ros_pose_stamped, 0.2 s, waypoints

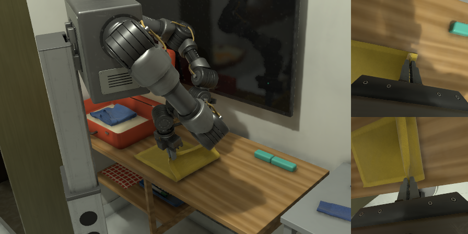R 251 52 863, 19 21 -96, 40 -91 -12, 4. L 442 122 862, 21 5 -98, 38 -93 3, 4. Base. Camera -152 -1298 1727, 27 86 -44, 94 -33 -7
right_pose: {position: {x: 0.2510, y: 0.0520, z: 0.8631}, orientation: {x: -0.971, y: -0.195, z: -0.113, w: 0.085}}
right_gripper: {position: 0.0043}
left_pose: {position: {x: 0.4423, y: 0.1224, z: 0.8617}, orientation: {x: -0.975, y: -0.193, z: -0.107, w: 0.004}}
left_gripper: {position: 0.0042}
base: {forward: 0.0000, left: 0.0000, turn_left: 0.000}

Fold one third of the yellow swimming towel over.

right_pose: {position: {x: 0.2397, y: 0.0788, z: 0.8569}, orientation: {x: -0.973, y: -0.194, z: -0.109, w: 0.060}}
right_gripper: {position: 0.0000}
left_pose: {position: {x: 0.4322, y: 0.1478, z: 0.8553}, orientation: {x: -0.975, y: -0.194, z: -0.102, w: 0.019}}
left_gripper: {position: 0.0000}
